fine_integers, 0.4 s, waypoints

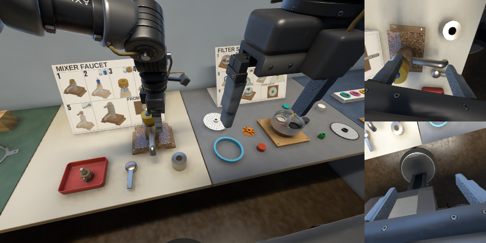R 268 -169 392, 0 0 -100, 0 -100 0, 110. L 501 -16 186, 0 0 -100, -99 14 0, 82. Base. Camera 130 -16 540, 69 -14 -71, -20 -98 0
26835,-16947,39242,-31388,11,-3,11000,50070,-1570,18562,-20583,23687,17,8157,0,0,0

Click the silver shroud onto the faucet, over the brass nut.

26817,-16938,39249,-31390,11,-12,11000,42393,-6509,8298,-25202,18721,-24,8157,-15,0,0
